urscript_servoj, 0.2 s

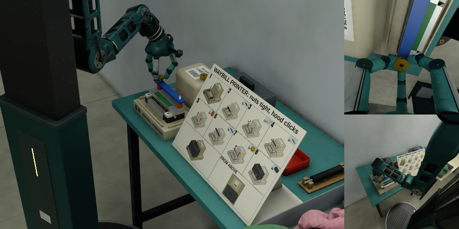R joints -5 -8 112 -27 -74 -136, 381 -18 135, 0 1 -100, -79 62 1, 28, tips 0 -23 152, 19 11 152, -19 11 152. Torso joints 828. Base. Camera -843 -955 994, 68 49 -55, 59 -81 0
servoj([-0.0926, -0.1470, 1.9546, -0.4661, -1.2953, -2.3735])
rq_move(207)
set_thumb([0.000, -0.023, 0.152])
set_index([0.019, 0.011, 0.152])
set_middle([-0.019, 0.011, 0.152])
set_torso([0.828])
set_base([0.000, 0.000, 0.0000])

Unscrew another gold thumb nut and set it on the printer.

servoj([-0.1600, -0.0632, 1.8713, -0.6586, -1.5850, -1.9336])
rq_move(203)
set_thumb([0.000, -0.024, 0.152])
set_index([0.020, 0.011, 0.152])
set_middle([-0.021, 0.012, 0.152])
